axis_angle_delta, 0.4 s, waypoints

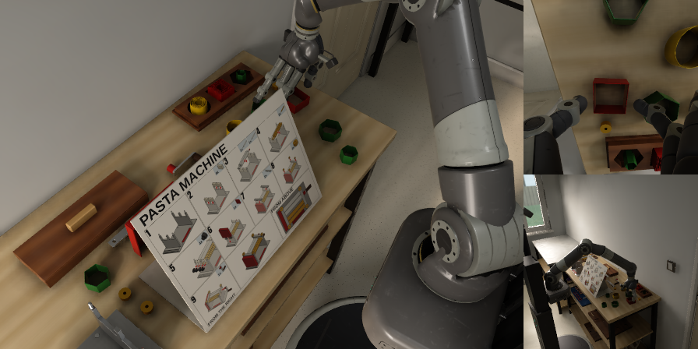R 562 -384 60, 1 3 -100, 27 96 3, 71, tips 0 -48 176, 30 122 160, 0 46 178, -30 123 159. Base. Camera 199 518 915, 27 -55 -79, -86 -50 5

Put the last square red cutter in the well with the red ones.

position: 0.1 0.0 -1.8; gripper: 7.2; thumb: 0.0 0.0 0.0; index: 0.0 0.4 -0.4; middle: 0.0 0.0 0.0; ring: 0.0 0.3 -0.2
base: 0.0 0.0 0.0
